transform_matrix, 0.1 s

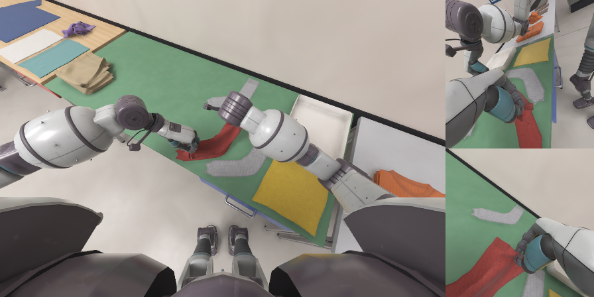R 536 -66 943, 0 0 -100, 90 -43 0, 0, tips 22 50 151, 30 69 154, 6 66 152. L 399 146 944, 0 -1 -100, -11 99 -1, 0, tips 21 -58 149, 28 -69 154, 6 -63 151. Base. Head 0 63. Camera 111 0 1514, 45 0 -89, 0 -100 0
right matrix: 0.430 0.903 0.005 0.536 0.903 -0.430 0.002 -0.066 0.004 0.003 -1.000 0.943; gripper: 0.000; thumb: 0.022 0.050 0.151; index: 0.030 0.069 0.154; middle: 0.006 0.066 0.152
left matrix: -0.994 -0.109 -0.004 0.399 -0.109 0.994 -0.007 0.146 0.004 -0.006 -1.000 0.944; gripper: 0.000; thumb: 0.021 -0.058 0.149; index: 0.028 -0.069 0.154; middle: 0.006 -0.063 0.151
base: 0.000 0.000 0.000
head: 0.001 1.099

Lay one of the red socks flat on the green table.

right matrix: 0.431 0.903 0.006 0.535 0.903 -0.431 0.002 -0.069 0.005 0.004 -1.000 0.930; thumb: 0.026 0.078 0.138; index: 0.029 0.048 0.145; middle: 0.007 0.059 0.150
left matrix: -0.994 -0.109 -0.003 0.397 -0.109 0.994 -0.006 0.146 0.004 -0.005 -1.000 0.930; thumb: 0.025 -0.078 0.139; index: 0.029 -0.049 0.145; middle: 0.007 -0.060 0.149
